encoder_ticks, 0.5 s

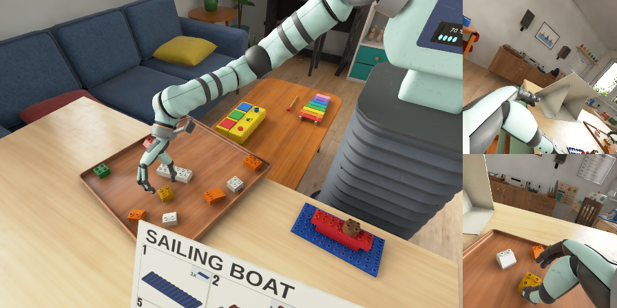R joints 14 43 10 69 78 -58 22, 508 -497 54, 17 42 -89, 92 -39 0, 44, tips 12 11 104, 18 68 105, 4 67 105. L joints 2 80 -45 106 24 39 96, 362 278 153, 10 -98 -16, -99 -11 5, 81, tips 13 10 103, 18 -89 104, 3 -89 105. Torso joints 287. Base. Camera 754 -138 549, -61 -38 -70, -53 85 0
2205,2534,2156,2835,2938,1388,2299,44,12,11,104,18,68,105,4,67,105,2071,2953,1538,3260,2322,2494,3144,81,13,10,103,18,-89,104,3,-89,105,287,0,0,2048

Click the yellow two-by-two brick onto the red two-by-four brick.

2207,2524,2153,2822,2928,1404,2287,44,12,11,104,18,68,105,4,67,105,2072,2953,1538,3259,2322,2494,3145,81,13,10,103,18,-89,104,3,-89,105,287,0,0,2048
